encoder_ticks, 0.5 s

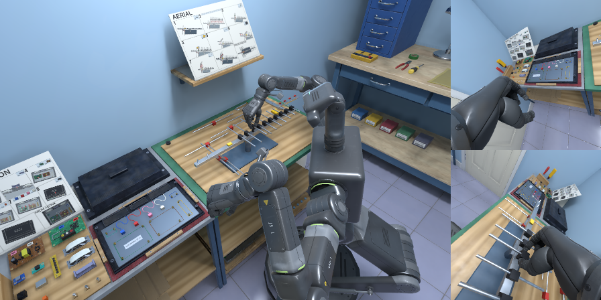R joints 123 79 -90 119 114 -71 -14, 409 -268 968, 0 1 -100, 56 83 0, 6, tips 16 32 124, 16 60 125, 7 46 63, -10 43 56, -22 42 51. L joints 143 80 -74 121 95 -106 45, 360 359 1123, 10 0 -99, -99 -10 -10, 15, tips 15 -26 124, 16 -68 125, 6 -44 74, -10 -40 66, -22 -40 60. Torso joints 170. Base. Camera 181 768 1739, 26 -71 -66, -95 -30 -6
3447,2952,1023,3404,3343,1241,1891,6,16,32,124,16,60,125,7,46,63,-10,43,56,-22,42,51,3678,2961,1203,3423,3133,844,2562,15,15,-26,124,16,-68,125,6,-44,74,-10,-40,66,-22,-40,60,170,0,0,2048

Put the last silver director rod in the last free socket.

3435,2961,1017,3424,3317,1262,1905,0,17,45,120,18,48,121,7,45,63,-10,43,56,-22,42,51,3678,2961,1203,3423,3133,845,2562,15,15,-26,124,15,-68,125,6,-43,74,-10,-40,65,-21,-40,60,170,0,0,2048
